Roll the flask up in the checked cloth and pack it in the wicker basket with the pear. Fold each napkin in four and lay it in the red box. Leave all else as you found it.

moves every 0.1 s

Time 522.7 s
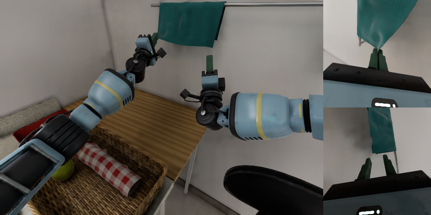C534 R544539381512445583466419451033e584536285 L495526421534460585523591534002e438568311 E510535

R501495517503500498500
R501494516503500498500
R501494516503499498500
R502495516503500498500e492513504
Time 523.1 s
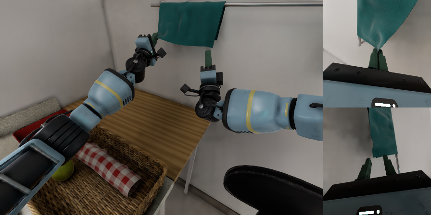C534 R544536388510441580464423447033e580539287 L495526421534460585523591534002e438568311 E510535

R501496515503500498500
R501497511502500498500
R500497506
hold
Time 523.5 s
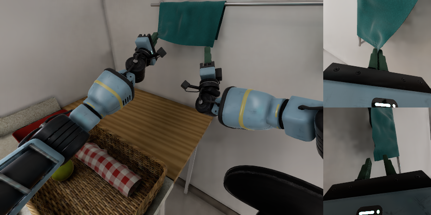C534 R545535393509438578462426445033e576542288 L495526421534460585523591534002e438567311 E510535

hold
hold
hold
R500499502
R501498503
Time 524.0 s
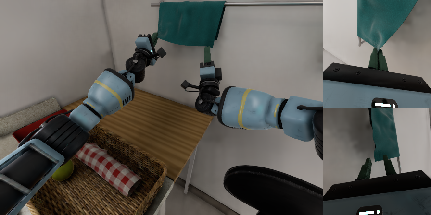C534 R545534394508438578462425445033e576543288 L495526421534460585523591534002e437568311 E510535

R501496505
R501494507
R500494508
R500494509
